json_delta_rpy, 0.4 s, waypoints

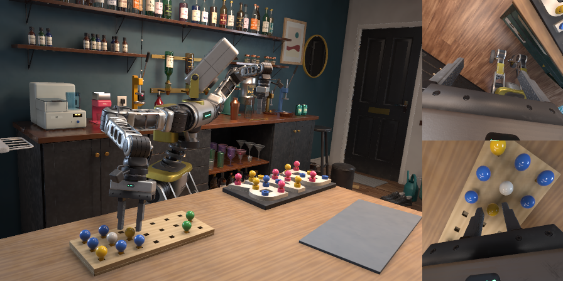R 169 -758 58, 6 -25 -97, -98 -22 0, 37. L 314 254 284, 0 0 -100, 0 -100 0, 110. Base. Camera 619 -1512 473, -30 93 -20, 95 31 6

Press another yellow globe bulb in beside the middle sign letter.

{"right": {"position": {"x": 0.5, "y": 0.1, "z": -15.7}}, "left": {"position": {"x": 0.0, "y": 0.1, "z": 0.0}}}
